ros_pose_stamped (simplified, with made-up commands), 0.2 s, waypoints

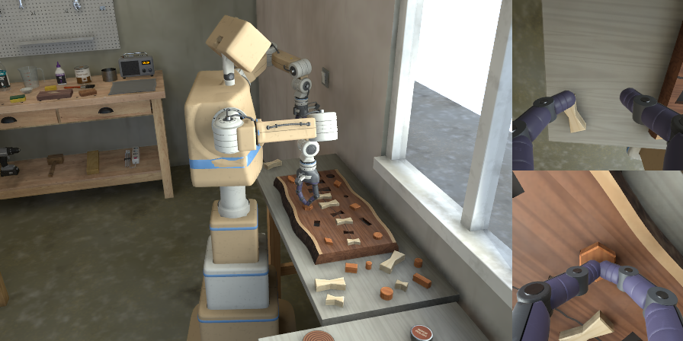R 287 -37 66, 0 0 -100, -81 59 0, 0, tips 0 -4 145, 0 7 145. L 299 400 165, 0 0 -100, 34 -94 0, 40, tips 0 29 146, 0 -28 147. Base. Camera 125 -1605 996, -2 89 -45, 100 0 -4
right_pose: {position: {x: 0.2875, y: -0.0370, z: 0.0664}, orientation: {x: -0.455, y: 0.890, z: -0.001, w: 0.001}}
right_gripper: {position: 0.0000}
right_thumb: {thumb_x: 0.0000, thumb_y: -0.0041, thumb_z: 0.1446}
right_index: {index_x: 0.0000, index_y: 0.0072, index_z: 0.1454}
left_pose: {position: {x: 0.2993, y: 0.4002, z: 0.1652}, orientation: {x: 0.985, y: 0.174, z: 0.000, w: 0.002}}
left_gripper: {position: 0.0401}
left_thumb: {thumb_x: 0.0000, thumb_y: 0.0286, thumb_z: 0.1461}
left_index: {index_x: 0.0000, index_y: -0.0282, index_z: 0.1468}
base: {forward: 0.0000, left: 0.0000, turn_left: 0.000}

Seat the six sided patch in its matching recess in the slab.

right_pose: {position: {x: 0.2870, y: -0.0473, z: 0.0769}, orientation: {x: -0.444, y: 0.896, z: -0.001, w: 0.000}}
right_gripper: {position: 0.0182}
right_thumb: {thumb_x: 0.0000, thumb_y: -0.0211, thumb_z: 0.1456}
right_index: {index_x: 0.0000, index_y: 0.0212, index_z: 0.1464}
left_pose: {position: {x: 0.3000, y: 0.4002, z: 0.1655}, orientation: {x: 0.985, y: 0.174, z: 0.001, w: 0.002}}
left_gripper: {position: 0.0402}
left_thumb: {thumb_x: 0.0000, thumb_y: 0.0284, thumb_z: 0.1460}
left_index: {index_x: 0.0000, index_y: -0.0282, index_z: 0.1467}
base: {forward: -0.0001, left: 0.0002, turn_left: 0.000}
